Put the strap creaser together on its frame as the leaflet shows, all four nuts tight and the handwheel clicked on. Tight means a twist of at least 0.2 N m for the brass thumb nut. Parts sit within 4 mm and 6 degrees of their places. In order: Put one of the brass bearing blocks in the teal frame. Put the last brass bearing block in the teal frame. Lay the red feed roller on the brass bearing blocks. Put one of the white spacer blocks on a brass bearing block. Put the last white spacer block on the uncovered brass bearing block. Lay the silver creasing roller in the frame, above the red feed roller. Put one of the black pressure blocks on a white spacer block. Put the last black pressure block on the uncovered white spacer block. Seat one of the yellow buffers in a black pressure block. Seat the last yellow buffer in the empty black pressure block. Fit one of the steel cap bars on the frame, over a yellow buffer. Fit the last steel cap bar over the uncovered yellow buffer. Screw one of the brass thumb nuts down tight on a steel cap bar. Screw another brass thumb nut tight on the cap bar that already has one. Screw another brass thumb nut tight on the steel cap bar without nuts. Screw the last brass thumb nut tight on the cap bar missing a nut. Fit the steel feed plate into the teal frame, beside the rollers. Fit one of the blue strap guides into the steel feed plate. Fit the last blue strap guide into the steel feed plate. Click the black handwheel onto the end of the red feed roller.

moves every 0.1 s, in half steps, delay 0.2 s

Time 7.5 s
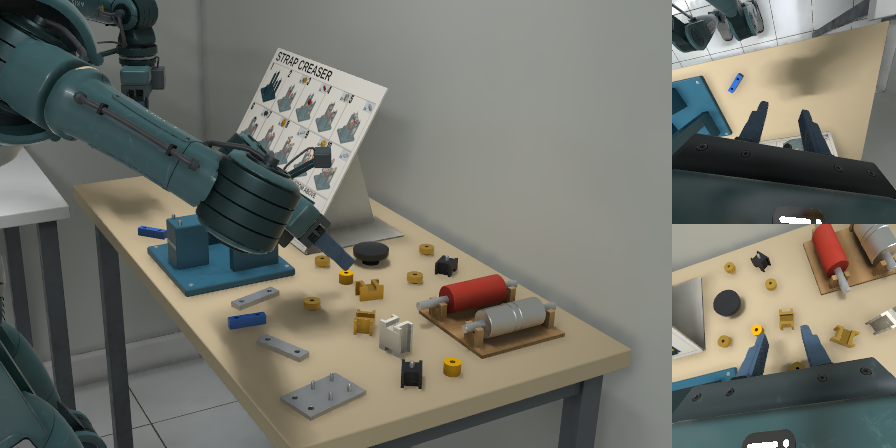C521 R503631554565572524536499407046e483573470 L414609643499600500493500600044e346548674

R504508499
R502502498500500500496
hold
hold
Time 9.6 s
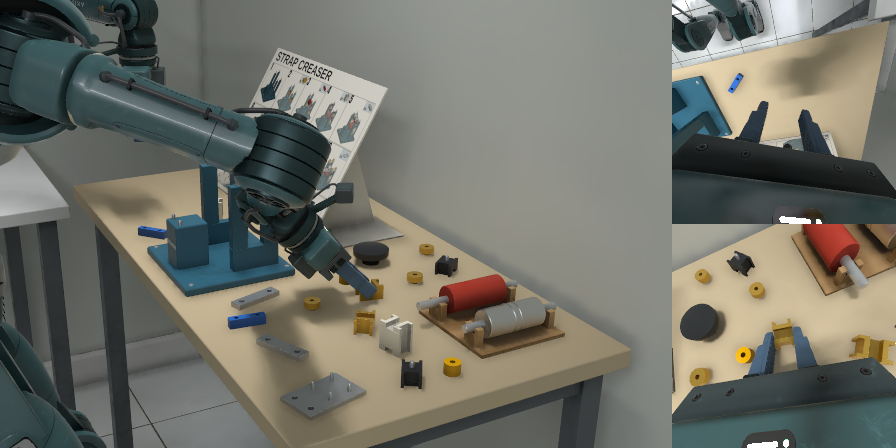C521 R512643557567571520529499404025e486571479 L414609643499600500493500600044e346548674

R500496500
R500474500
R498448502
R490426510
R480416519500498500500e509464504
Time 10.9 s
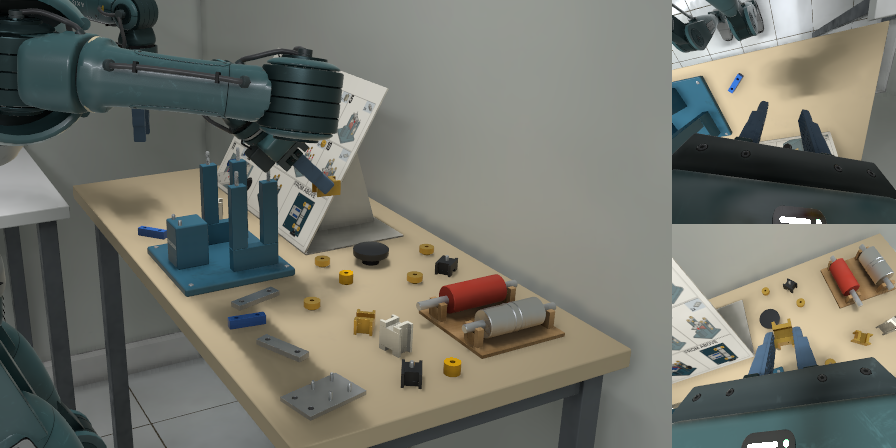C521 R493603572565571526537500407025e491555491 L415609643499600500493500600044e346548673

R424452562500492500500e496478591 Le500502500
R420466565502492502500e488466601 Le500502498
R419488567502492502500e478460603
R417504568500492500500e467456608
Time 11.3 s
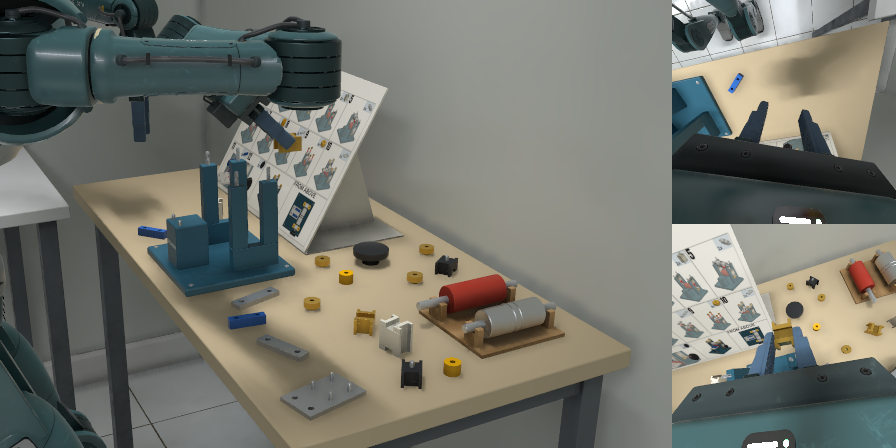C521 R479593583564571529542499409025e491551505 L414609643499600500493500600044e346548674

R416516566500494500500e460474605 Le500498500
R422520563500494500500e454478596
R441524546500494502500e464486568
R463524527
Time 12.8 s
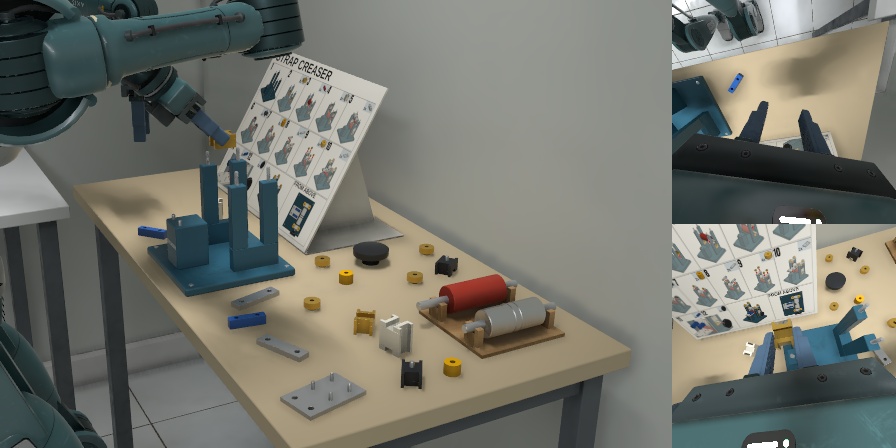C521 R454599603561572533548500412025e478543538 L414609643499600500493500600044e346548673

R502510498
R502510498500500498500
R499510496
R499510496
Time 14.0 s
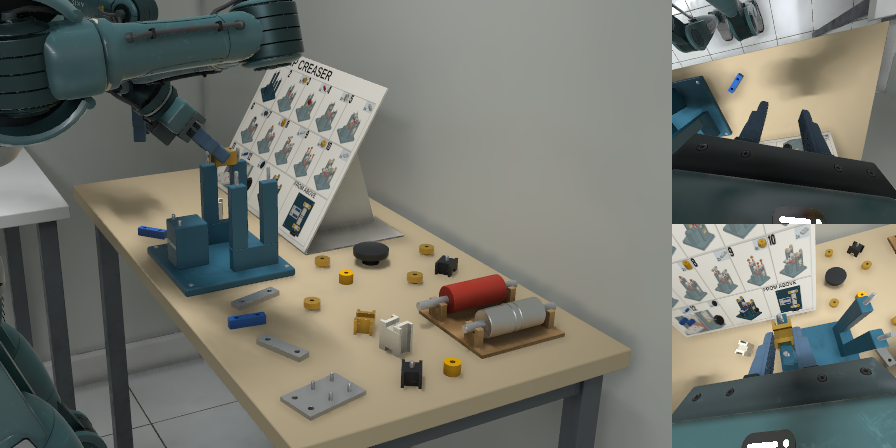C521 R454606601562571533548499412025e478547539 L414609643499600500493500600044e346548673

hold
hold
hold
R500522500498500498500
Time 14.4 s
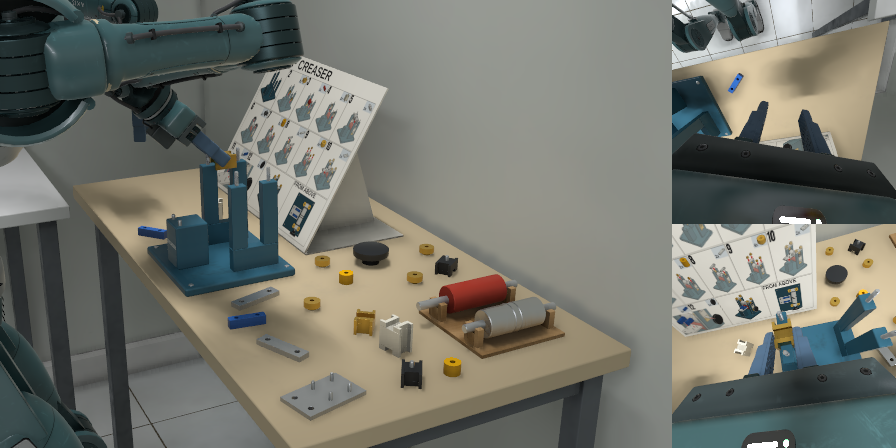C521 R454607601562571533548499412025e478548539 L415609643499600500493500600044e346548673

R500544500
R500560500
R500562498
R500566498e492534508
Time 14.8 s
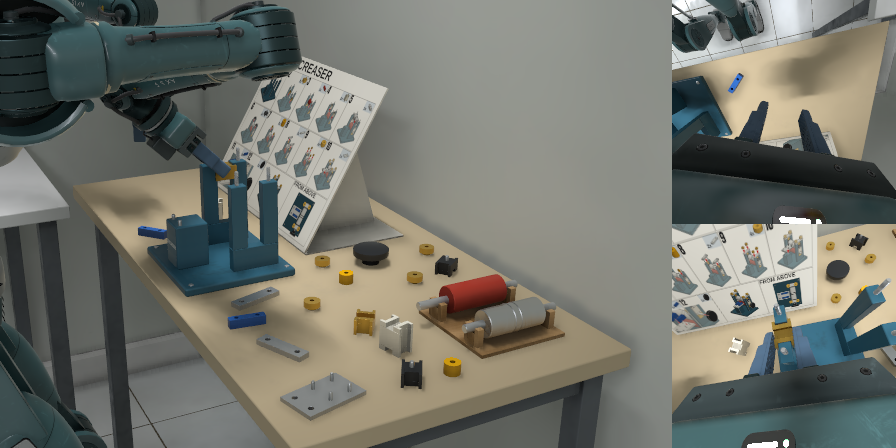C521 R454613601563571533548498412025e477550540 L414609643499600500493500600044e346548673

R500564500e492528508
R500552500
R500538498
R500518498
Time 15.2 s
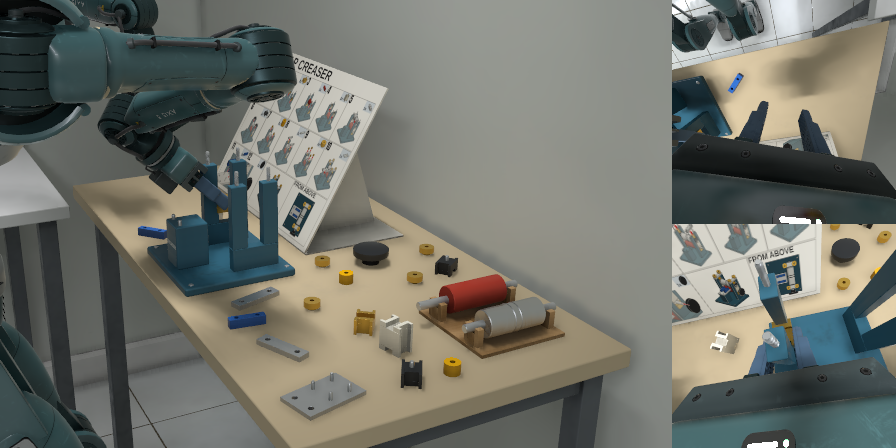C521 R454628601563571533548498412025e475559542 L414609643499600500493500600044e346548674

R500506500
hold
R500502500
R500500500500500500500
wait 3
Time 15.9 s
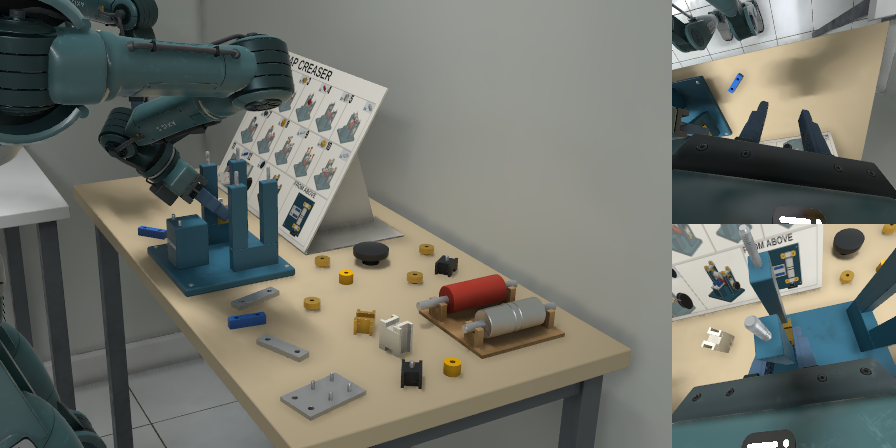C521 R454630601563570533548498412025e475560542 L414609643499600500493500600044e346548673

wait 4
R500500500500500500514
R500500500500500500513
hold
hold
hold
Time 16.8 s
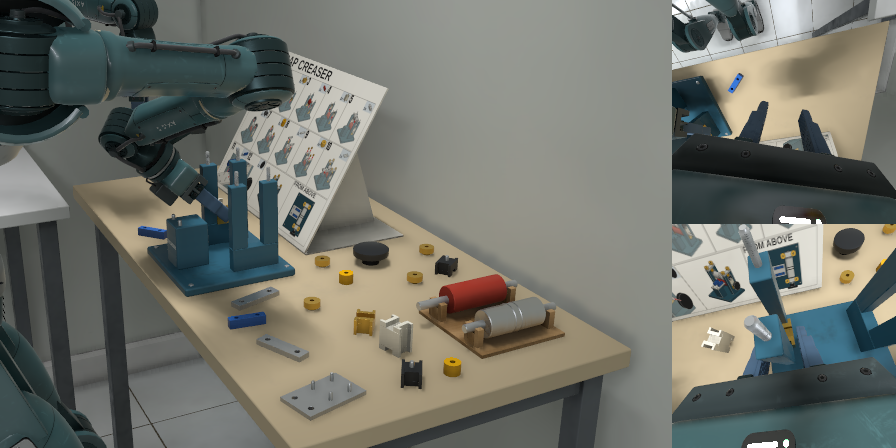C521 R454630601563570533548498412038e475560542 L414609643499600500493500600044e346548673

R500484500
R500460500
R500436500498500500500
R500418500
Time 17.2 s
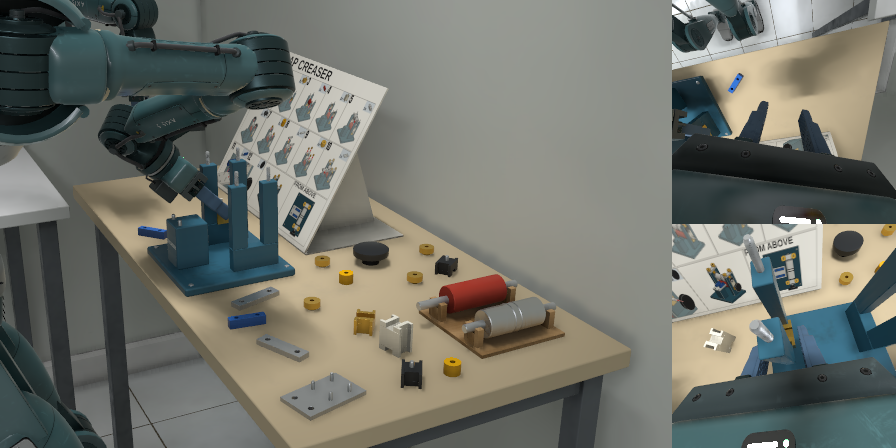C521 R454626601563570533548498412038e476558542 L415609643499600500493500600044e346548674

R502410500
R505408497500504500500e508446490 Le500500498
R517412486500516500500e502430491
R530412471500530500504e499404486
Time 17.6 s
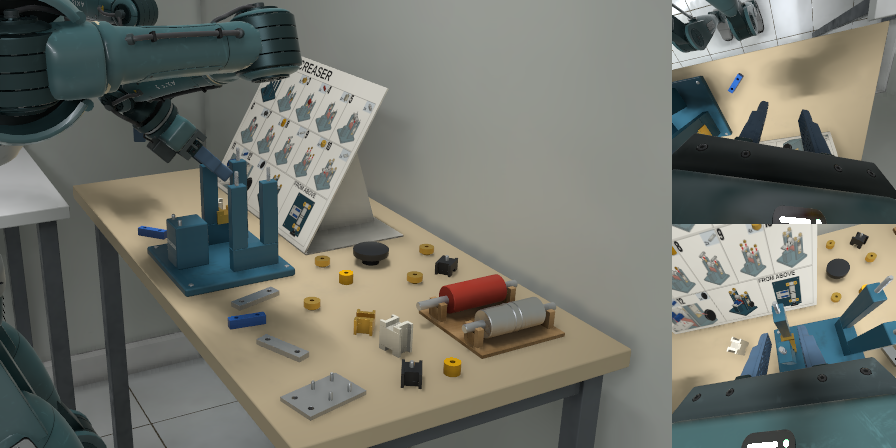C521 R455608601563571532547497412038e478548539 L414609643499600500493500600044e346548674

R547434453500546500500e491400486
R560468439500558500500e488418484
R569494431500568500500e491442486
R568512427500570500500e497466486
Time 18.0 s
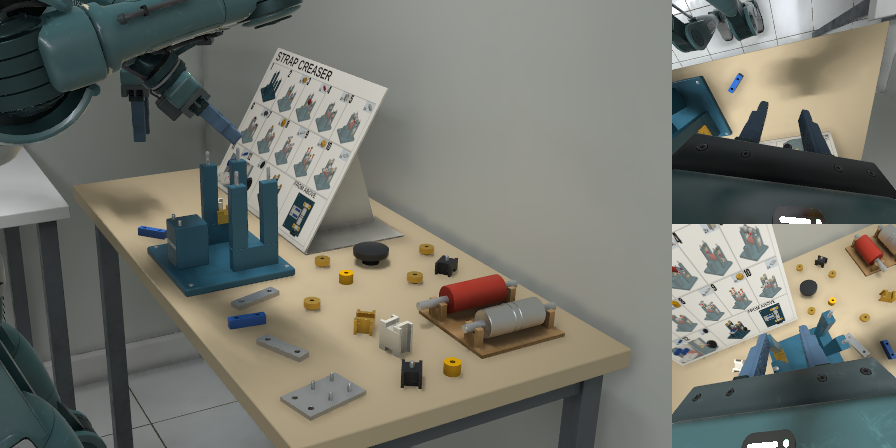C521 R464595592570571511518498402042e476529536 L414609643499600500493500600044e346548673

R565522426500570500500e508492482
R564528428500568500500e511502483
R562534429500568500500e511506483
R560534429500568498500
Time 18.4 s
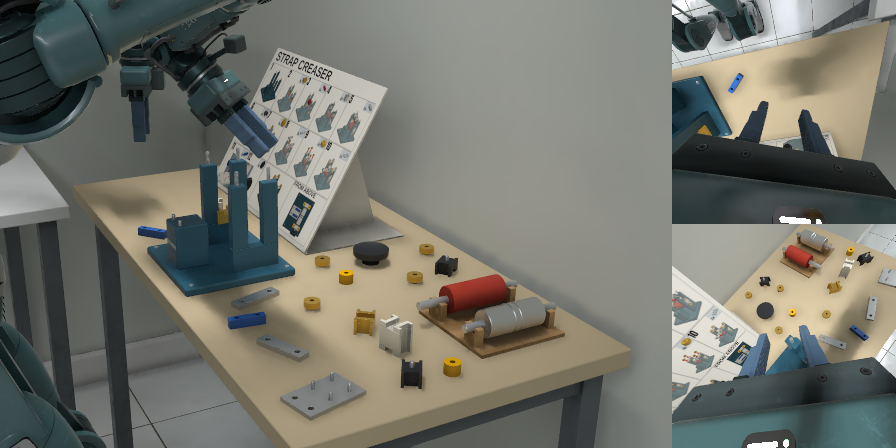C521 R479599576566571476467498406042e477525533 L414609643499600500493500600044e346547673

R560536429500570500500
R560536429500570500500
R557538432500568500500
R555538432500568500504
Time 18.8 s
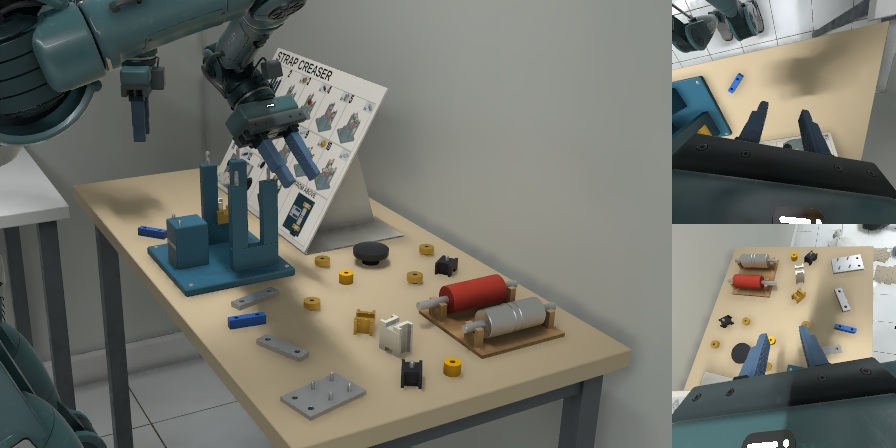C521 R490605563549571449429499429042e481529529 L414609643499600500493500600044e346548673

R555538434500568500500
R555538436500568498500
R552540441500564498500
R547548446500560500500
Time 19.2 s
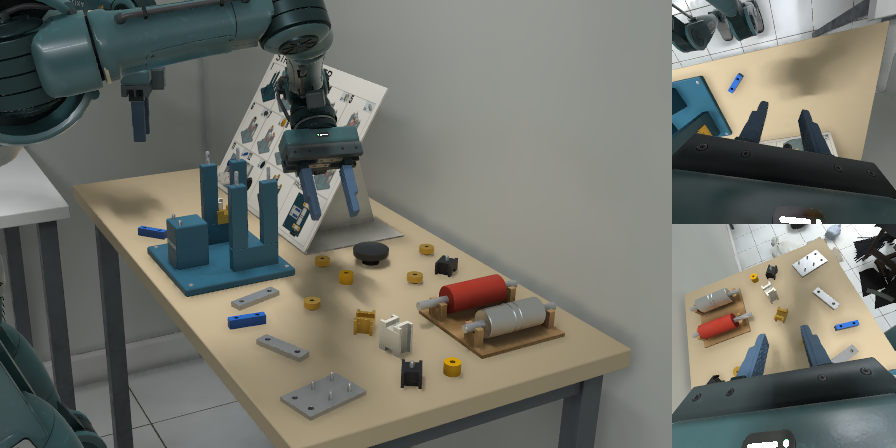C521 R503614548514571431402499479046e487540520 L415609643499600500493500600044e346548673

R536556459500544500500
R523564474500528500500
R510562490500512498503
R503554495
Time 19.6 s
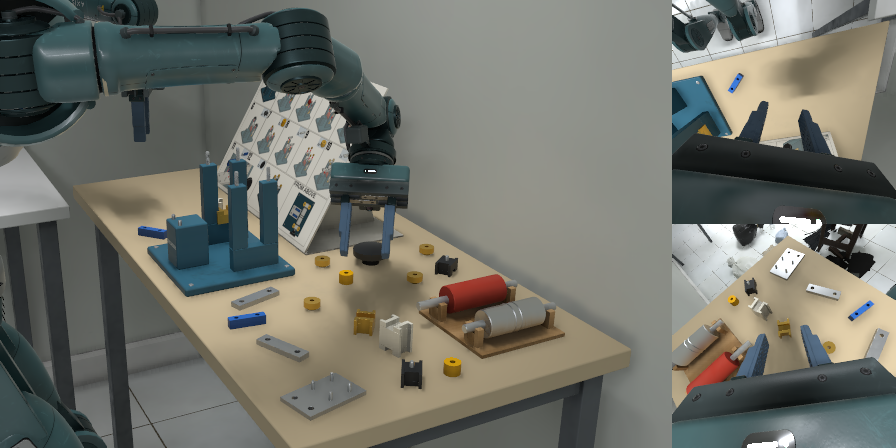C521 R511626539490570430401499513046e488551518 L415609643499600500493500600044e346548673

R500536500500500500495
R500520500
R500508500
hold
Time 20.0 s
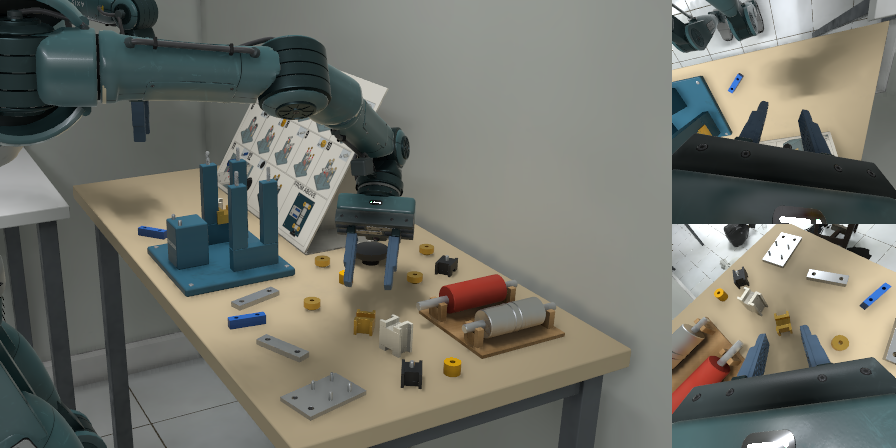C521 R512634538488570430401499516044e487558520 L414609643499600500493500600044e346548673

hold
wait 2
R499512488502500498500
R499524478
R498528472
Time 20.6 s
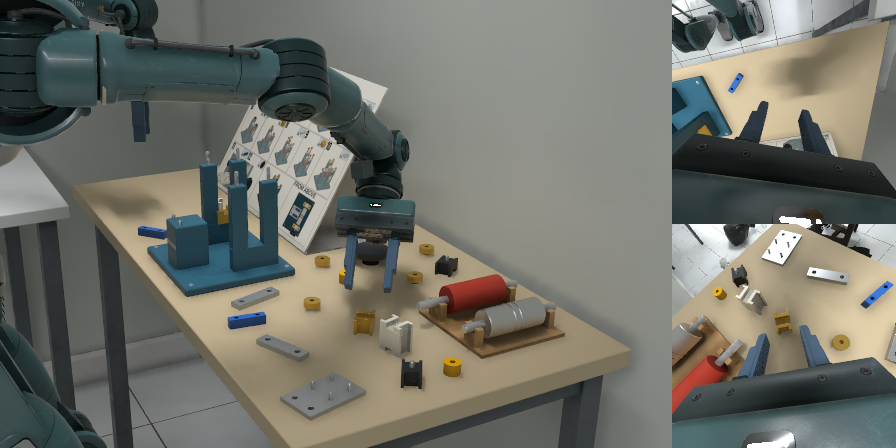C521 R512634538488570430401499515044e487558520 L414609643499600500493500600044e346548673

R496526474
R497524476
R495522479500498500473
R497514486
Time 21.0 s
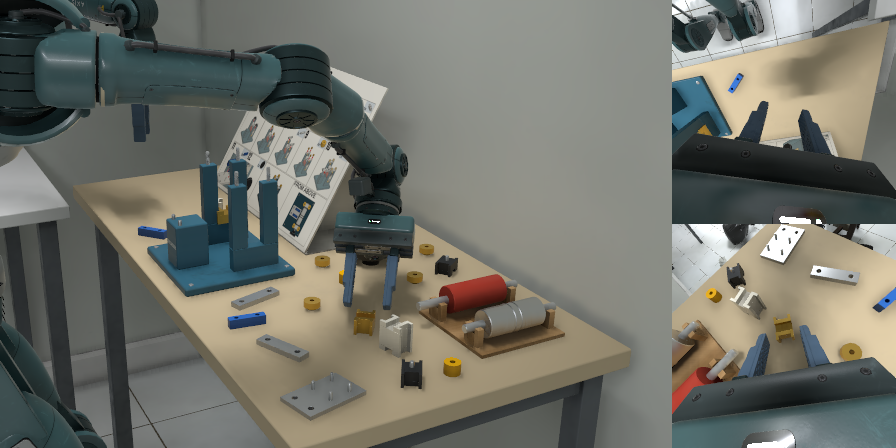C521 R511640532489571430401500515044e488560515 L414609643499600500493500600044e346548673

hold
hold
hold
hold
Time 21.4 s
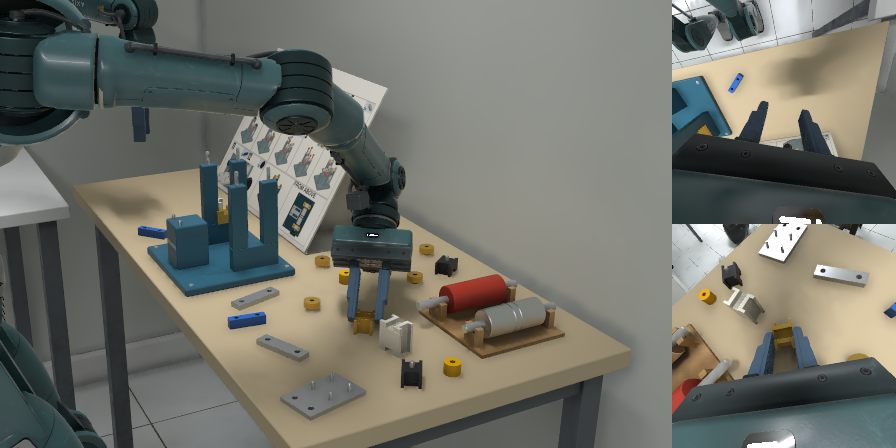C521 R511643530490571430401500515025e488560514 L414609643499600500493500600044e346548673

R500496500
R500474500
R500448502
R497428505500496500500
R492420508500486500500
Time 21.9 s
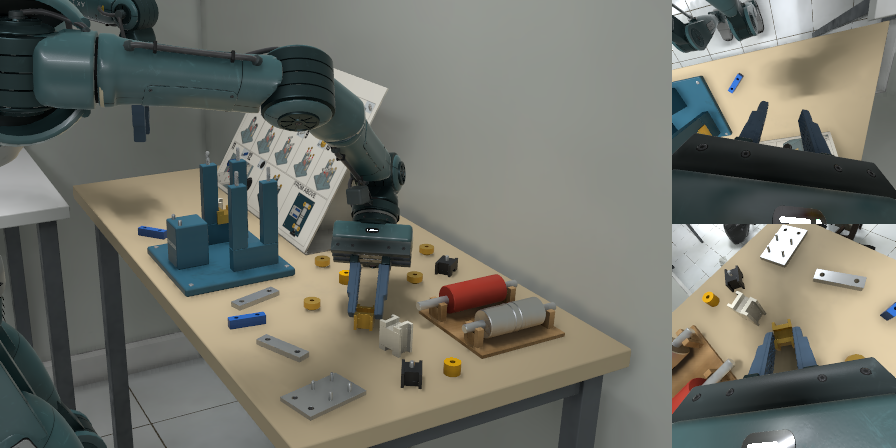C521 R511639530490571430401500514025e489559513 L415609643499600500493500600044e346548673

R482422520500468500500e501430494
R472432531500450500500
R464446539498440500500
R462460541498436500500
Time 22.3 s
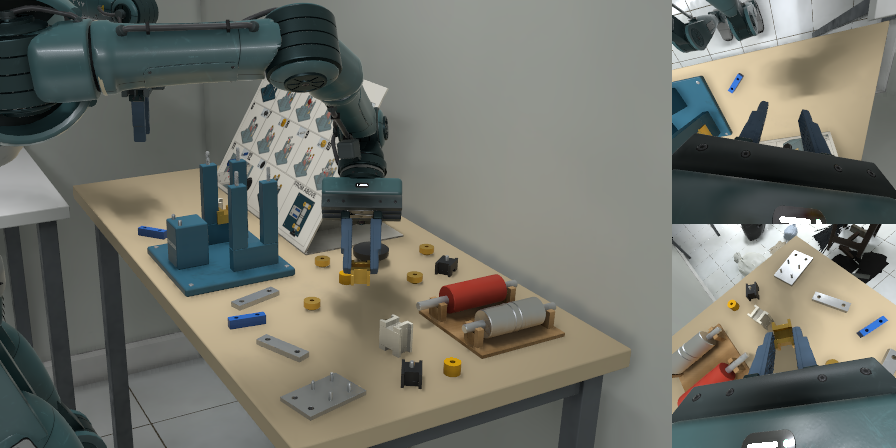C521 R508623533502571430400500498025e490546510 L415609643499600500493500600044e346548673

R463466543498434500500
R463466545500436500500
R463466545500436500500
R461466546500436500500
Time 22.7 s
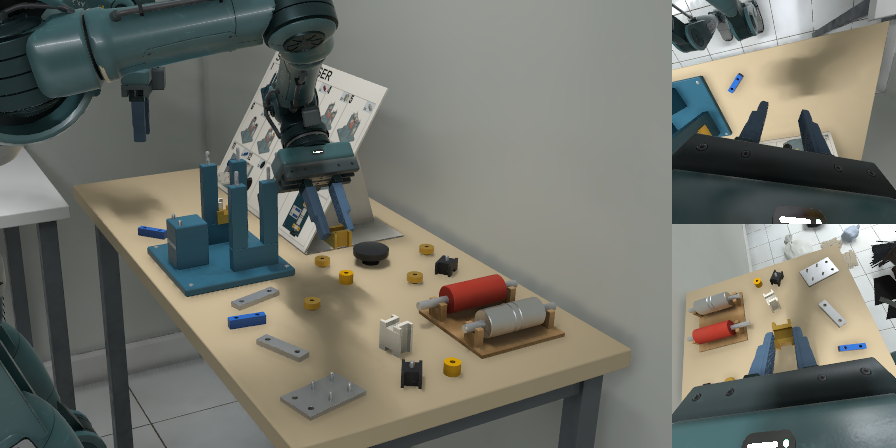C521 R499614543538571440415500447025e487533513 L414609643499600500493500600044e346548674

R459468548500436500500
R458468548500436500500
R458466548500436500500
R456466549500436500500e482460510
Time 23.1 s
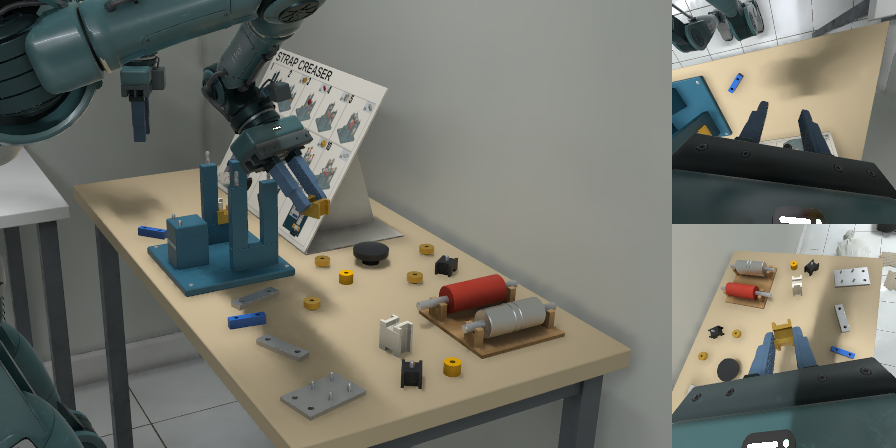C521 R491608551559571461445500417025e485528516 L415609643499600500493500600044e346548674

R456468549500436498500
R454468551500436498500
R452466552500434500500
R452468550500434500500
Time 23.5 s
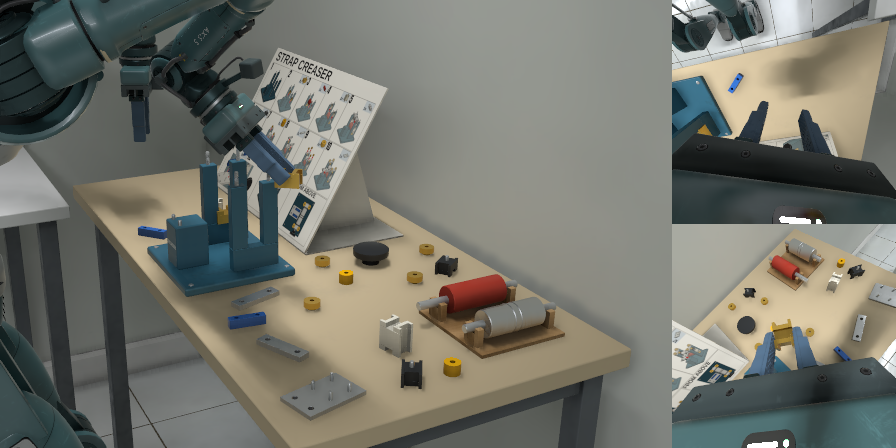C521 R482601562571570493490500401025e482520518 L414609643499600500493500600044e346547674

R449474548500436500500e489472486
R451484546500440500500e490478490
R468508530500460500500
R488528511500484500500
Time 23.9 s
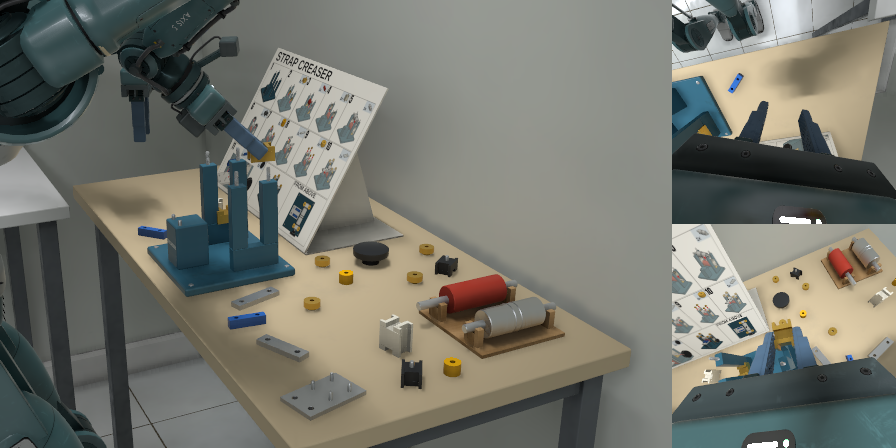C521 R471595572566570526537500407025e479514515 L414609643499600500493500600044e346547674

R498528502500496500500
R500514502
hold
hold
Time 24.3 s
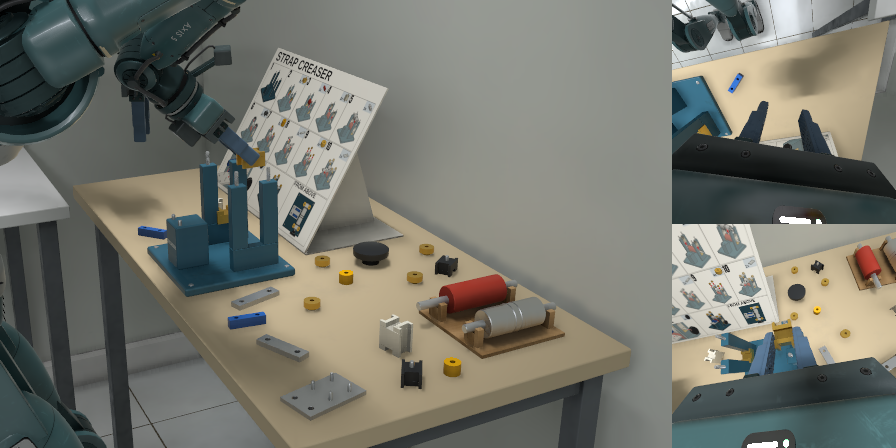C521 R468599575562570534549499413025e480516517 L415609643499600500493500600044e346547674

hold
hold
R500500500
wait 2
R500502500
R500506500
R502510498
R502510498
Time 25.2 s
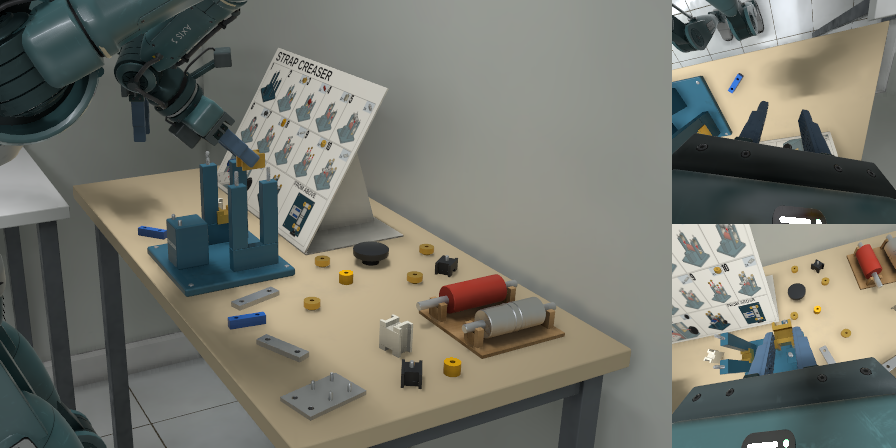C521 R468599575562570534548499413025e480516517 L414609643499600500493500600044e346547673

R502510498
R502510500498500500500
R502510500
R500510500
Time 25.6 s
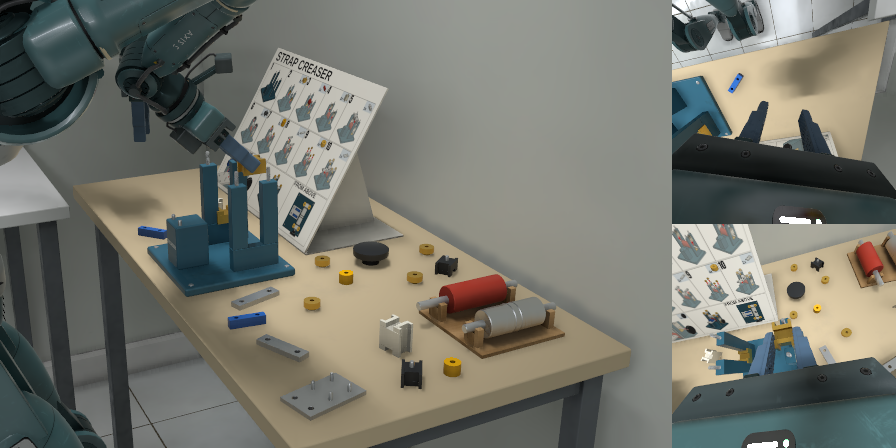C521 R469602575562570534548499412025e481518518 L415609643499600500493500600044e346547673

R500510500
R500510500500502500500
R500510500
R500510500
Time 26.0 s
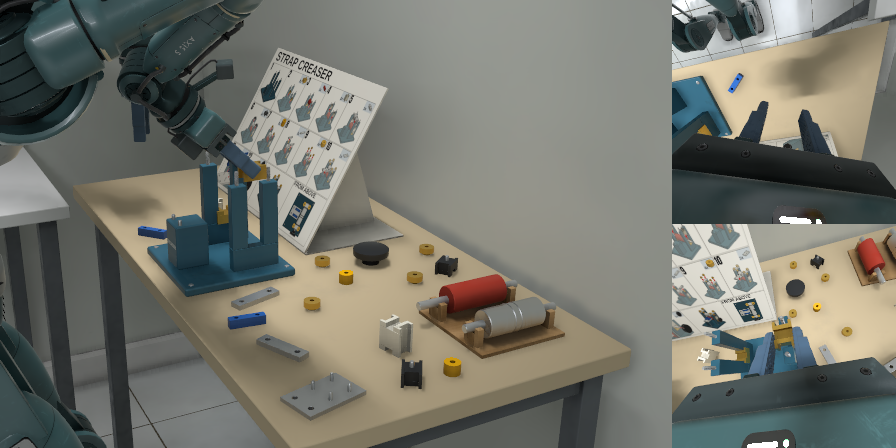C521 R469604575562571533548499412025e481520519 L414609643499600500493500600044e346547673

R502510500e501502504
R500510500e499502506
R500508500e501502504
hold
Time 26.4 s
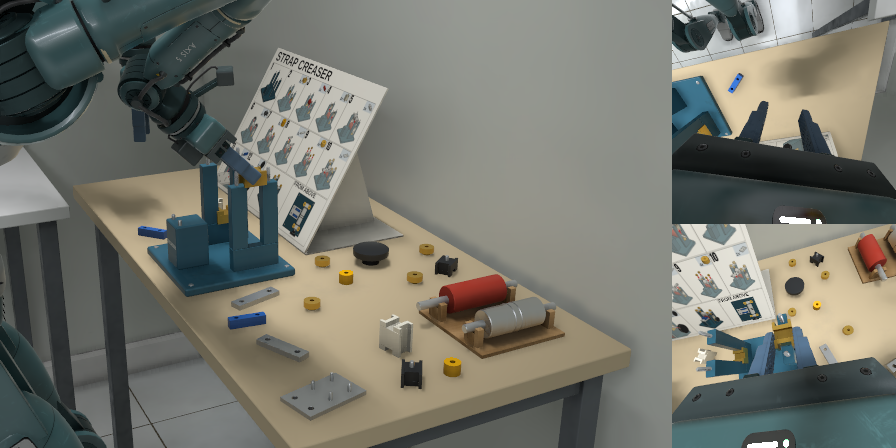C521 R469606575562571533548499412025e481521520 L415609643499600500493500600044e346547673

hold
hold
R498522500
R496544501500498500500
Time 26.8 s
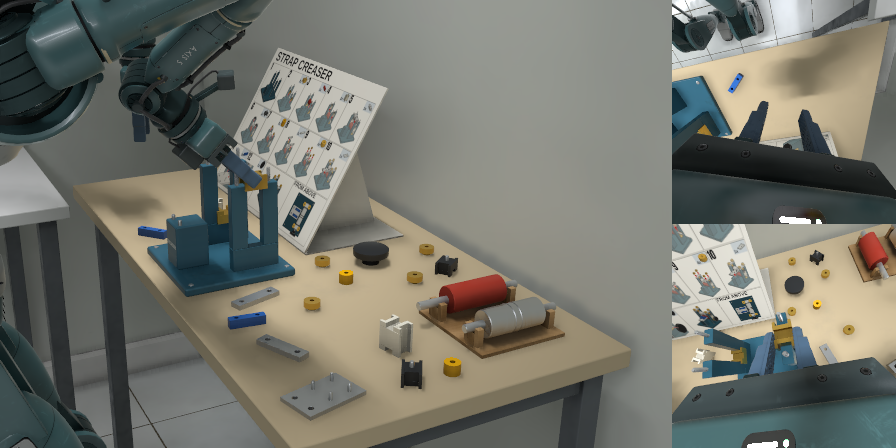C521 R469607575562571533548499412025e481521521 L415609643499600500493500600044e346547673

R498558500e506546525
R500562500e504548526
R500566500e505552523
R500564500e503552522
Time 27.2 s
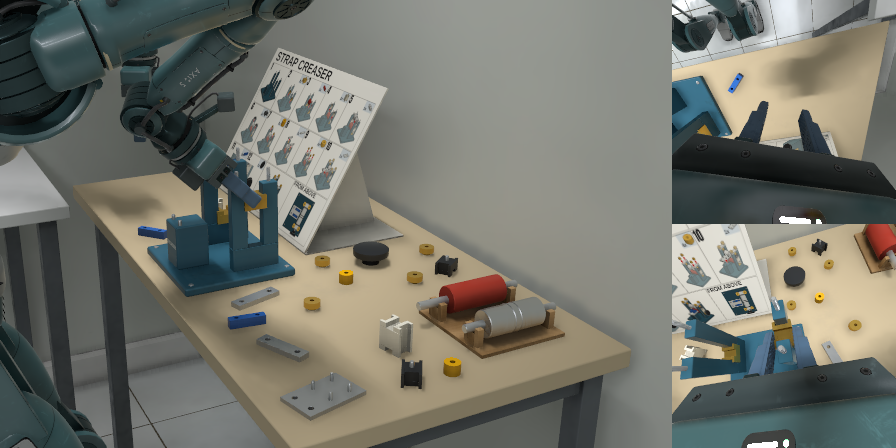C521 R469619575562571534548499413025e483530526 L415609643499600500493500600044e346548673

R498552500
R498536498e505540503
R500520498e505530495
Re503510495
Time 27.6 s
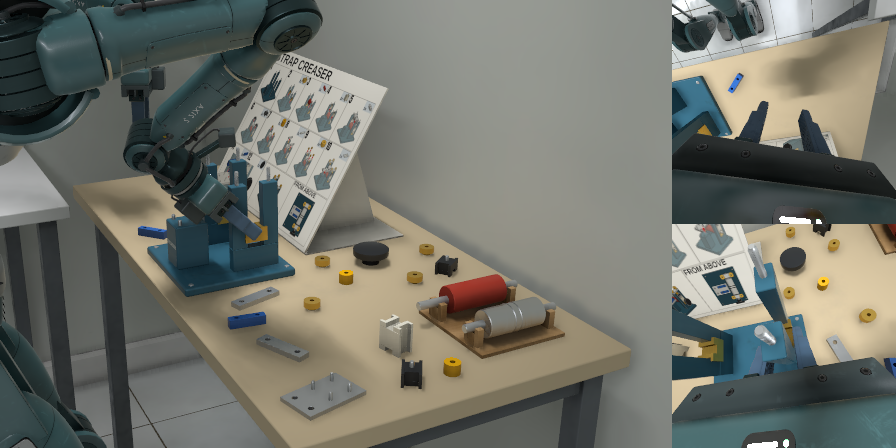C521 R469630575562571534548499412025e483541529 L415609643499600500493500600044e346547673

hold
hold
R500500500500500500500
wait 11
R500500500500500500514
R500500500500500500513
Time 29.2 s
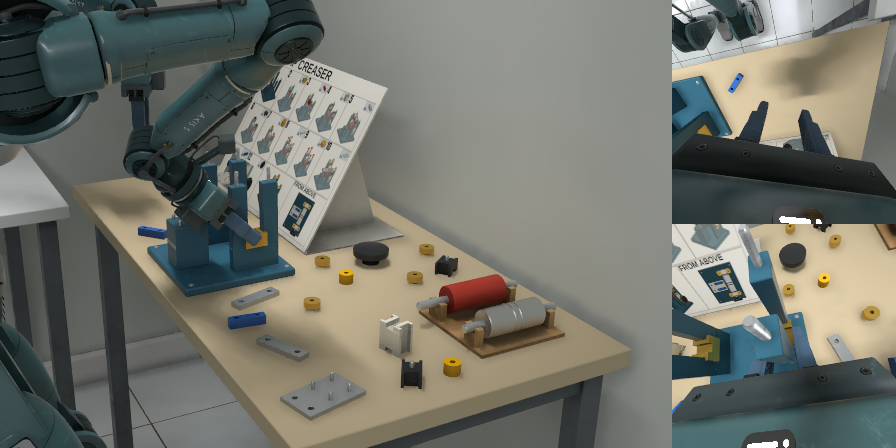C521 R469630575562571534548499413025e484542528 L414609643499600500493500600044e346548673

hold
hold
R500498500
R500480500
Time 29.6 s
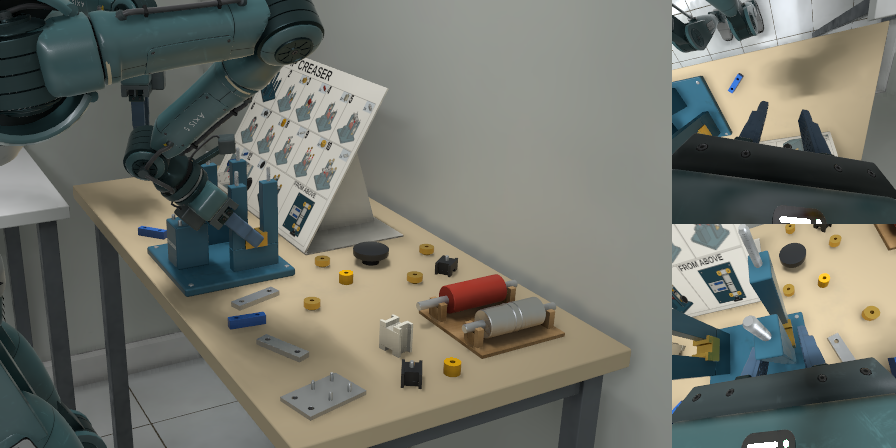C521 R469630575562571534549499413038e484542528 L414609643499600500493500600044e346548673

R500458500
R500436500e498446482
R500422500e498432474
R500414502e496430466
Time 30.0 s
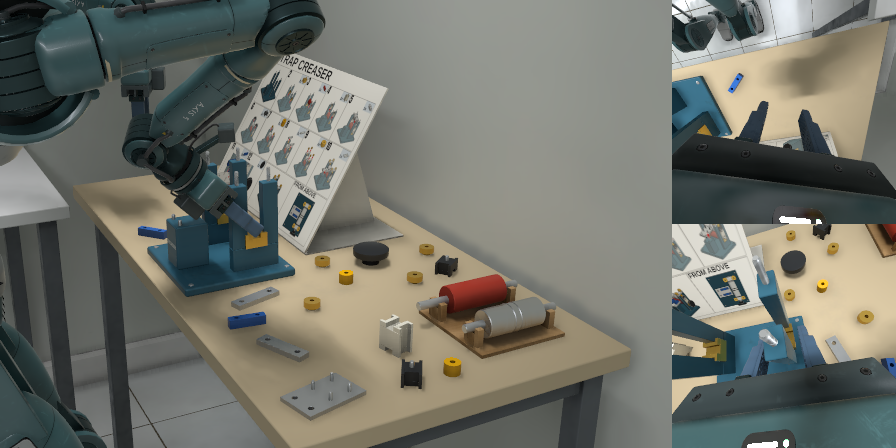C521 R469622575562571534548499413038e484535526 L415609643499600500493500600044e346548673

R502414500e493432461
R505416497498500502500e491432451
R510420492497500507503e492436436
R531440475493502514500e498452408
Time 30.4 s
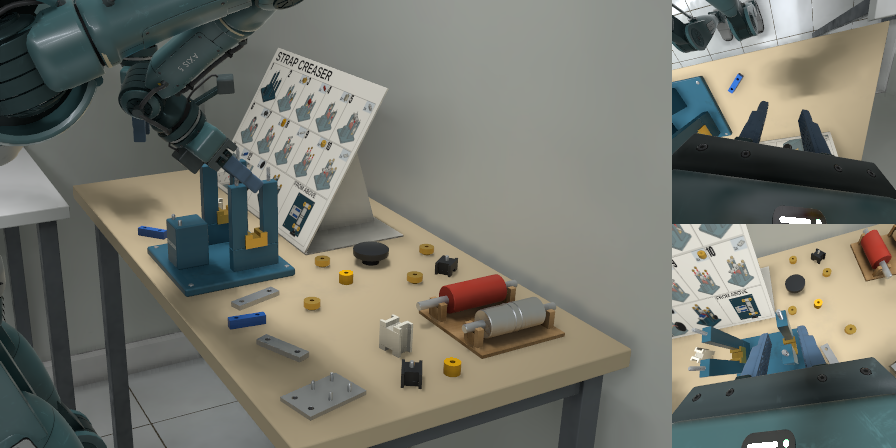C521 R469606575562571534549499413038e483524520 L414609643499600500493500600044e346548673

R552466456488500521504e502472381
R561504443485500526500
R564534439484500530503
R566550438484500530500
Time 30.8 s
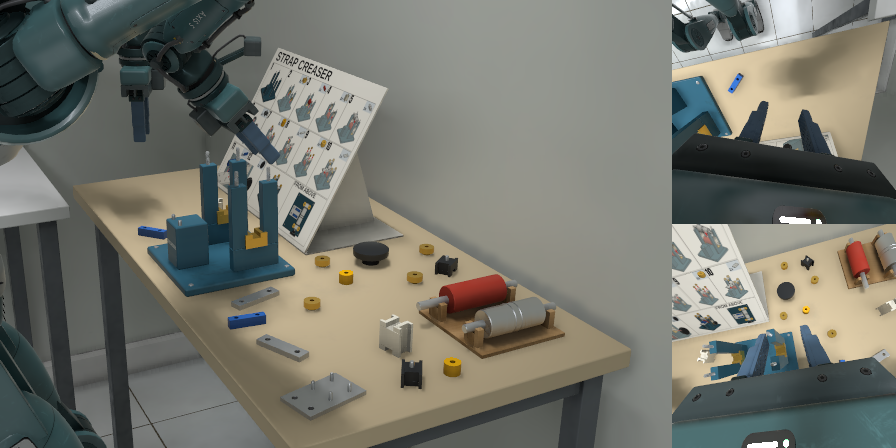C521 R478597566551581528548499412045e483514495 L414609643499600500493500600044e346547673

R566556436484500528503e511564410
R564556437484502528500e509578422
R563556435484502530503e503570440
R566556436484500530500e499548459
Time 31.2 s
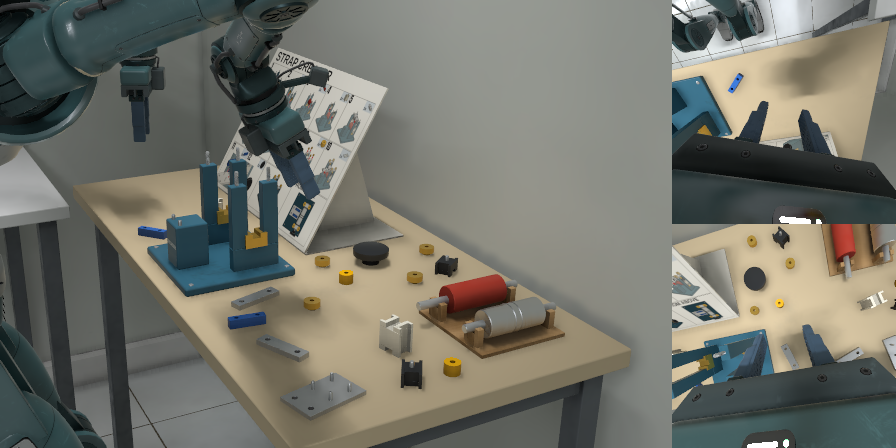C521 R492608554532593517548500412051e485527476 L414609643499600500493500600044e346548673

R562554437484498528503e499532478
R562554437484500528500e502528491
R558550440484500528500e506528501
R543550455488500519500
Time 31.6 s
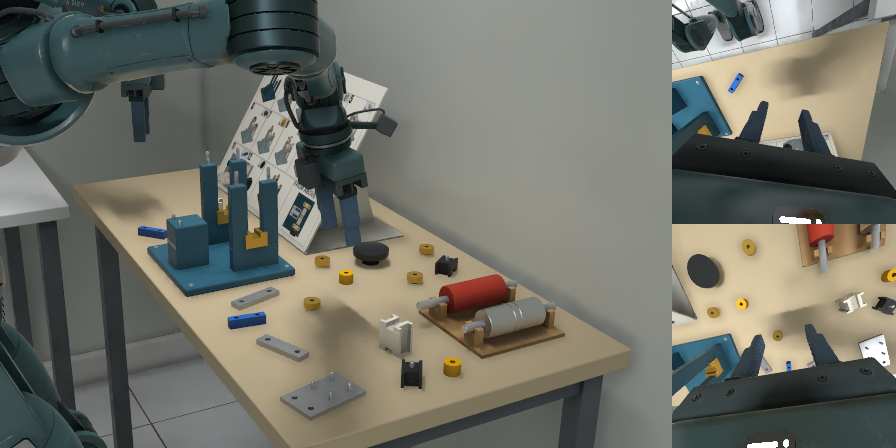C521 R505619540510599506547500412057e485535469 L414609643499600500493500600044e346548673

R525544476494500510500
R510528490497500505500
R503510497498500500504
hold
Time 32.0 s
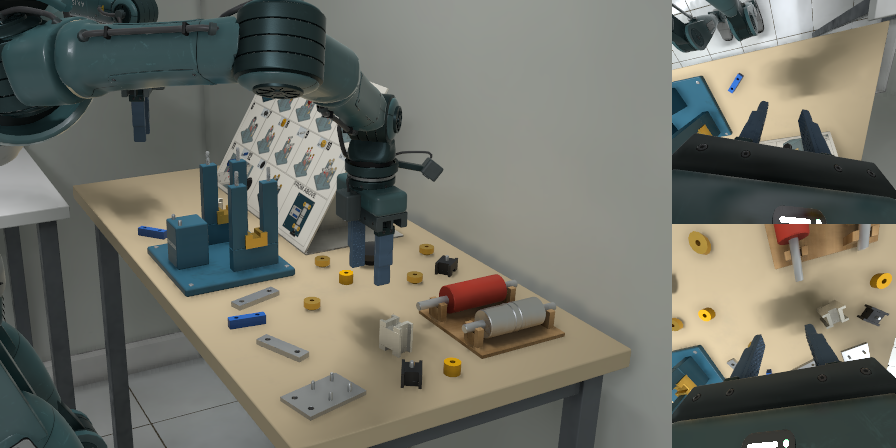C521 R512628534499600500547500412057e486540471 L415609643499600500493500600044e346548673

R500500500500500500497
hold
hold
hold
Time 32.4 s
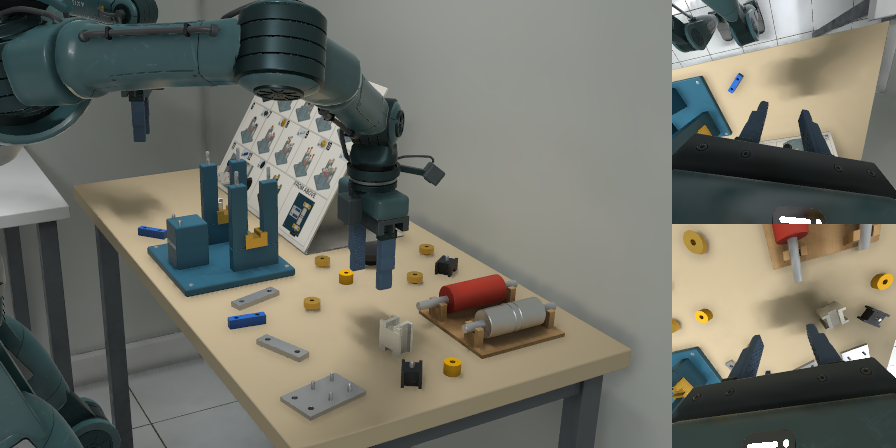C521 R512628534499600500547500412058e486540471 L414609643499600500493500600044e346548673

B502502500
B508507500
B517515500
B525523500
B531529500
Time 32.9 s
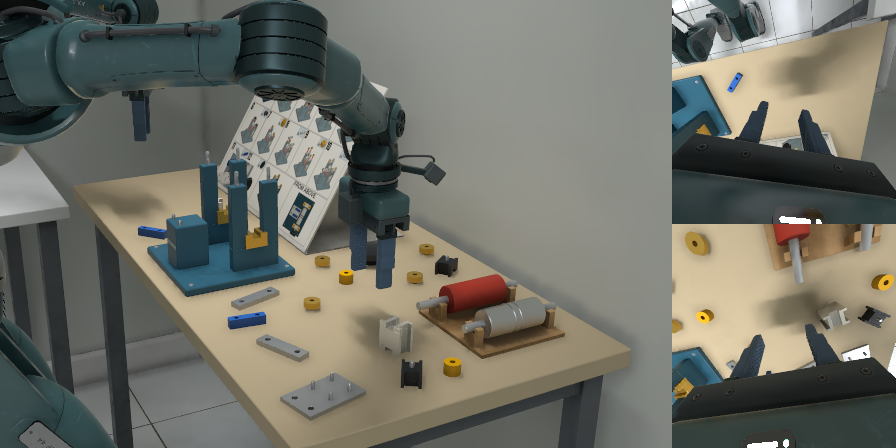C521 R512628535499600500547500412058e487540473 L415609644500600500493500600044e347548675

B534531500
B533530500
B528526500
B521520500
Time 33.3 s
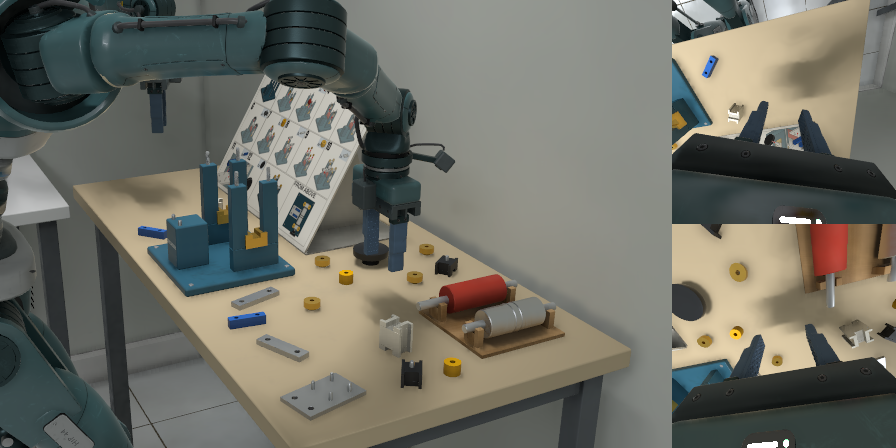C521 R518628551499600500547500412058e492540488 L420609660500600500493500600044e353548691

B512511500
hold
hold
hold
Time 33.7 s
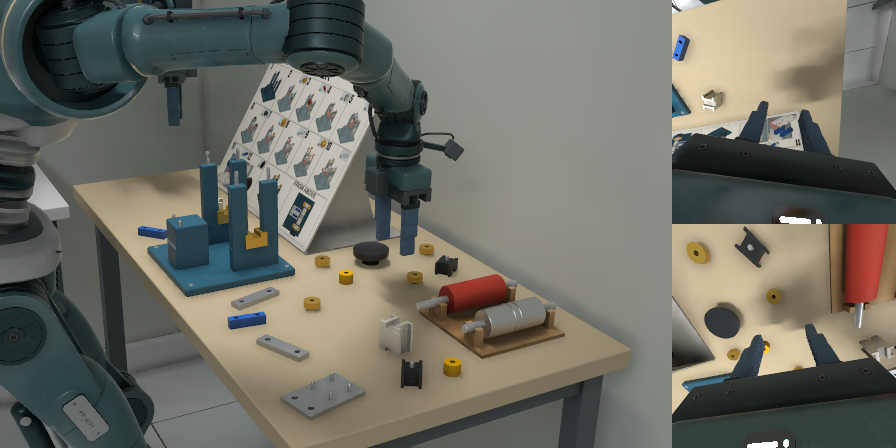C521 R522628564499600499547500412058e497540501 L425610673499600500493500600044e357548703

hold
R500500502
hold
hold
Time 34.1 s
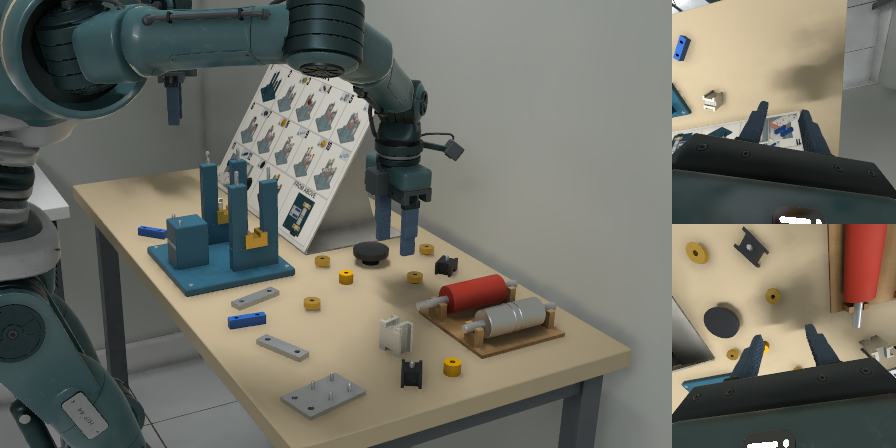C521 R522628563499600500547500412058e497540500 L425609672499600500493500600044e357548703

R523496483
R549492464
R568490448
R577488442
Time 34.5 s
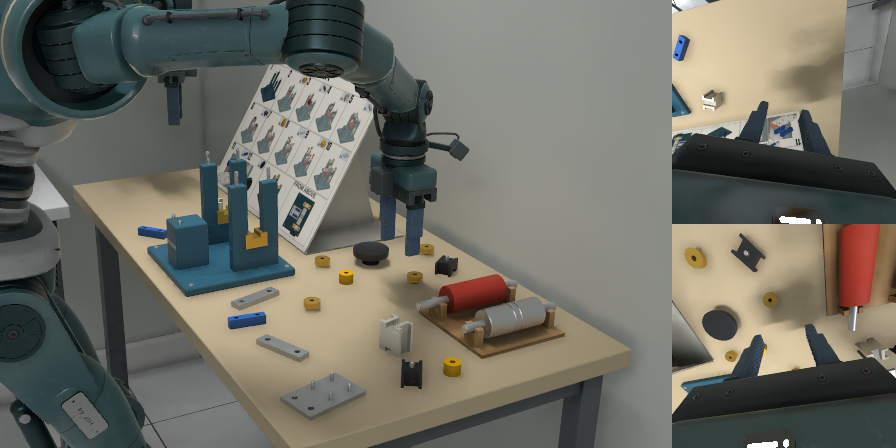C521 R527627560499600500547500412058e496541499 L425609672499600500493500600044e357548703

R585488438500500498500
R581490439
R558502456
R534516476
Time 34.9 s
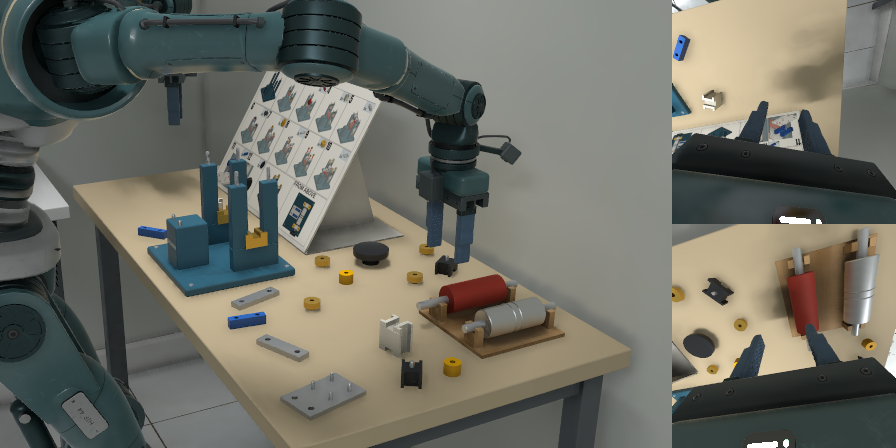C521 R544625547500600500547500412058e495543497 L425609672499600500493500600044e357548703

R514516491
R505508497
R502502500
hold
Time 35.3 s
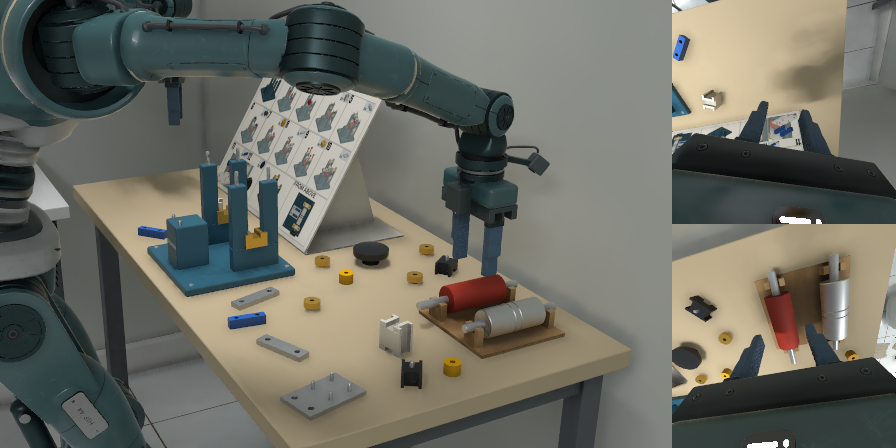C521 R549628544500600500547500412058e496545498 L425609672499600500493500600044e357548703

hold
R500500500
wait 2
R500518502
R501536504500498500500
R501544504
